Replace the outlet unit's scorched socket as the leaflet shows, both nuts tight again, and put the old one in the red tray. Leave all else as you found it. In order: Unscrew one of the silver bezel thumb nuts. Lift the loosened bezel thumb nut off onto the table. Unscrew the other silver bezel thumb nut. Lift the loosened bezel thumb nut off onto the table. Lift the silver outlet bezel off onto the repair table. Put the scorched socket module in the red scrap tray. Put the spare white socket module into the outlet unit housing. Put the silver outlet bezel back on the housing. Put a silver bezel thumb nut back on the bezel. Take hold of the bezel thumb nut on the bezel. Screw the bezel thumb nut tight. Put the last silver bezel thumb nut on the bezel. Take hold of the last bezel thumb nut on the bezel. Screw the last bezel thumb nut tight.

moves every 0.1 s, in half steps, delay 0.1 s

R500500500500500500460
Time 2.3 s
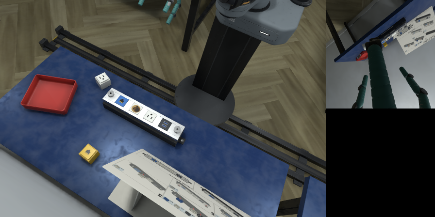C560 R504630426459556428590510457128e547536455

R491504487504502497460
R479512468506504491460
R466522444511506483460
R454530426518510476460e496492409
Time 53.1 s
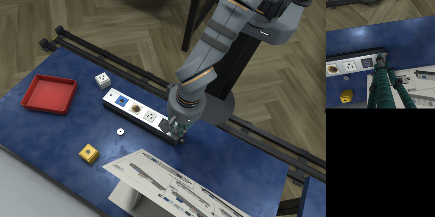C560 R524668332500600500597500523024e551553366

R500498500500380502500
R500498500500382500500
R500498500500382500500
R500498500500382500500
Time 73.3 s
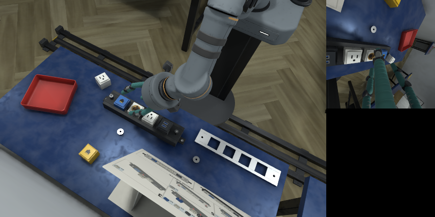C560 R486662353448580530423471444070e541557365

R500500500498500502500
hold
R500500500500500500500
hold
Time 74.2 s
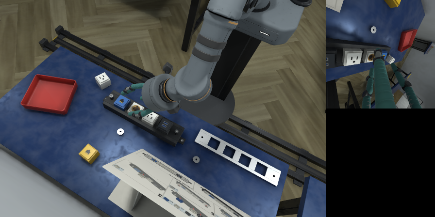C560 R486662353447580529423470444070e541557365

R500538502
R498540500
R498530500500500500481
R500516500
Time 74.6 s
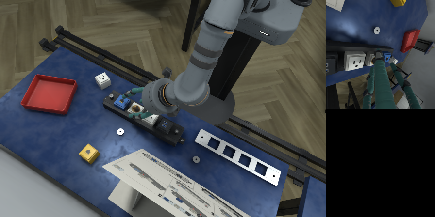C560 R485669353447580530423470444065e539562362

R500506500
hold
R500502500
hold
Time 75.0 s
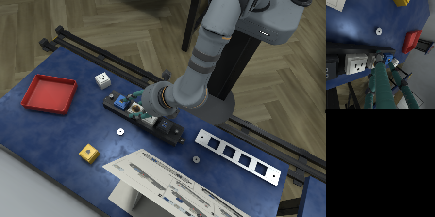C560 R486670353447580530423470444053e539563362

hold
hold
R500490500
R500478500
R500468500
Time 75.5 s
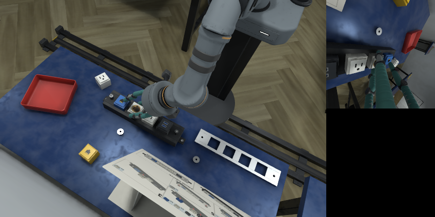C560 R485669353447580529423470444052e540561363

R500460502
R496442501500498500500
R486426503500496500500
R457436511500492500500
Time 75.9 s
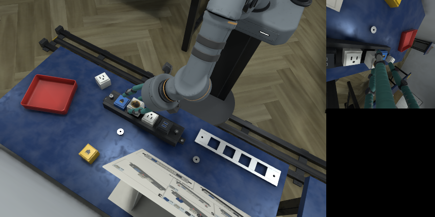C560 R485658353447580528424470443052e541553368

R424460516500488498500
R400486519500484498500
R391504518500482500500
R393510518500480500500
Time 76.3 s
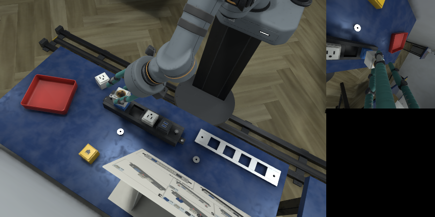C560 R468651357446581523429471436052e531552376

R393510518498480500500
R394510520498478500500
R394512520498478502500
R393512518498478502500
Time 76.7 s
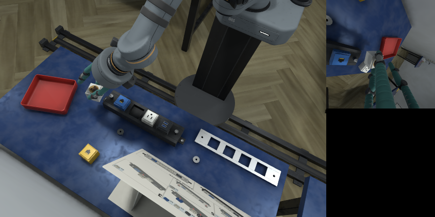C560 R445653361444581515439472426052e518557384

R393510518498480502500
R392510520498480502500
R392512520498480502500
R394512520497482505500
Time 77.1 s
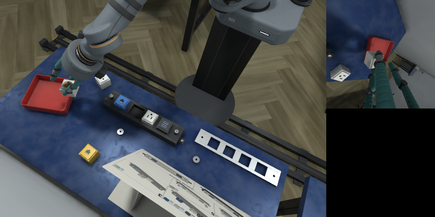C560 R422656366442581507451472418052e504568392

R401514516497484505500
R431526510499488504500
R462536504499492504500
R485524497
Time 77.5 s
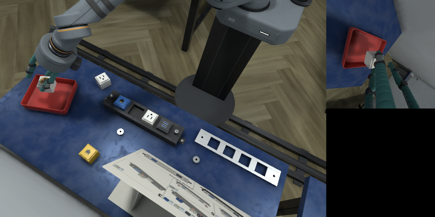C560 R404661369441581500460470413052e495581397

hold
R502502498
hold
R500504500
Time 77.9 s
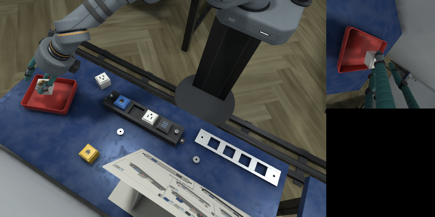C560 R403663369440580499461470413052e495582397

R500516500
R500532500
R500542498500498500500
R500540498
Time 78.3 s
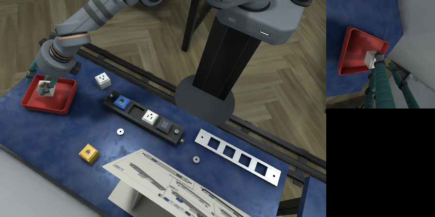C560 R403668369440580499461470413052e495586397

R500532500
R500524500
hold
hold
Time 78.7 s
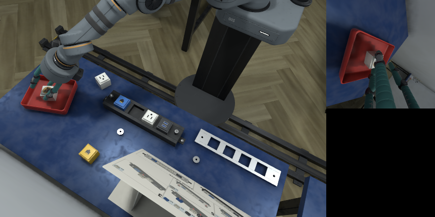C560 R403674369440580499462470413052e494590396

R502502500
hold
R500502500
hold
